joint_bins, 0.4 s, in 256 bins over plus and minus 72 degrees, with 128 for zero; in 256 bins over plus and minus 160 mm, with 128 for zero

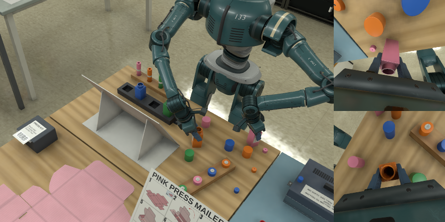R joints 78 -6 -108 50 -57 65 -87, 442 130 918, -34 38 -86, 74 67 0, 40. L joints 71 68 -102 122 -103 88 -152, 272 314 917, -30 18 -94, -49 -87 -1, 40. Torso joints 497. Base. Camera 1342 638 2050, -57 -43 -70, -64 77 4

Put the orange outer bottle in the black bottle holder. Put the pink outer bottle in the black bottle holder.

141 148 125 156 131 118 148 0 134 119 134 133 142 134 155 69 127 128 128 128
